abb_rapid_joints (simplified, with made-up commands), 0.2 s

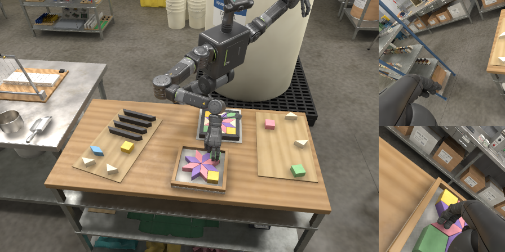R joints 84 81 -79 101 53 -79 74, 474 -532 65, 0 -1 -100, 63 -77 0, 59, tips 15 10 124, 24 83 125, 7 83 125, -10 41 66, -22 39 59. L joints 163 62 -86 107 115 -115 51, 265 289 451, 0 0 -100, -100 0 0, 96, tips 15 12 123, 21 -106 124, 4 -106 125, -13 -107 122, -28 -104 102. Torso joints 241. Base. Camera 1071 -1228 1100, -54 48 -69, 67 74 -1
T_ROB_R: MoveAbsJ [83.9,80.9,-78.7,101.0,52.7,-79.2,73.7], v10, fine, tool0;
T_ROB_R: g_MoveTo 58.7;
T_ROB_R: Set_thumb [15.2,9.7,124.3];
T_ROB_R: Set_index [23.9,83.4,125.5];
T_ROB_R: Set_middle [6.6,83.4,125.5];
T_ROB_R: Set_ring [-9.7,40.6,65.9];
T_ROB_R: Set_little [-21.9,39.4,58.9];
T_ROB_L: MoveAbsJ [163.2,62.1,-85.7,107.0,115.2,-115.3,51.2], v10, fine, tool0;
T_ROB_L: g_MoveTo 96.0;
T_ROB_L: Set_thumb [15.0,12.0,123.1];
T_ROB_L: Set_index [21.1,-105.7,124.2];
T_ROB_L: Set_middle [4.0,-106.2,125.3];
T_ROB_L: Set_ring [-12.5,-106.9,121.5];
T_ROB_L: Set_little [-28.1,-104.4,102.2];
Set_torso [241.2];
Set_base [0.0,0.0,0.0];

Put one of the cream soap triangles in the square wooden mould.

T_ROB_R: MoveAbsJ [85.1,80.5,-77.7,101.6,53.4,-81.5,73.1], v50, fine, tool0;
T_ROB_R: g_MoveTo 58.9;
T_ROB_R: Set_thumb [15.3,9.5,124.3];
T_ROB_R: Set_index [23.8,83.6,125.5];
T_ROB_R: Set_middle [6.6,83.6,125.5];
T_ROB_R: Set_ring [-9.7,40.6,66.0];
T_ROB_R: Set_little [-21.8,39.5,58.5];
